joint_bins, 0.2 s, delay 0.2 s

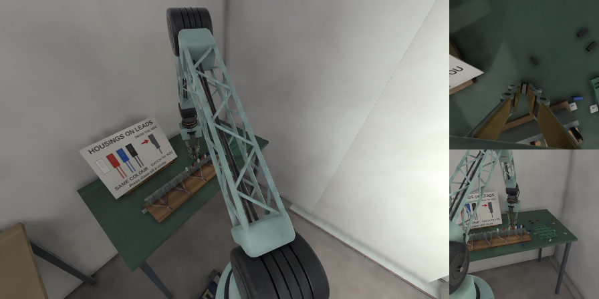R joints 29 55 94 0 31 2, 762 -403 24, 0 0 -100, -51 -86 0, 19. Torso joints 181. Camera 35 145 820, 49 -58 -65, -76 -64 0

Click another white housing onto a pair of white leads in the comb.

128 128 128 128 128 128 0 128
